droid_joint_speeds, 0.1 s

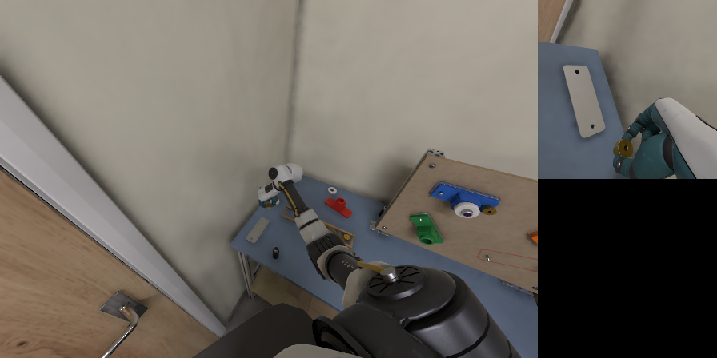R joints 27 20 80 45 -87 -71, 531 -309 892, 12 -15 -98, 39 92 -9, 9, tips 15 29 124, 15 62 125, 7 45 63, -10 41 57, -22 41 51. Torso joints 434. Base. Head -30 42. Camera 66 -46 1544, 64 -37 -67, -50 -87 0

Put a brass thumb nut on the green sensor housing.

[-0.15, -0.09, 0.42, -0.41, -0.08, -0.37, 1.00, 0.000, 0.000, 0.000, 0.000, 0.000, 0.000, 0.000, 0.000, 0.000, 0.000, 0.000, 0.000, 0.000, 0.000, 0.000, 0.000, 0.000, 0.000, 0.00, 0.00, 0.00]
